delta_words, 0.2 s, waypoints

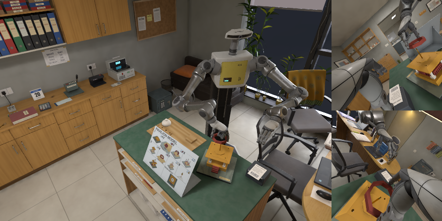R 323 934 1027, 0 100 -1, 90 -1 -44, 62, tips 10 -2 134, 17 102 136, 7 49 67, -12 47 60. L 603 951 1011, -29 91 -30, 62 42 66, 104, tips 9 10 133, 25 -112 135, 6 -113 135, -11 -113 131. Base. Camera 1183, -3 56 83, 100 5 0

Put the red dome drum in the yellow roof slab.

R right 8 down 18 near 10 tipnear 2 close 15t500517502i500484502m500500500r500499500 L left 1 up 1 away 1t500500500i500500500m500500500 B501500500
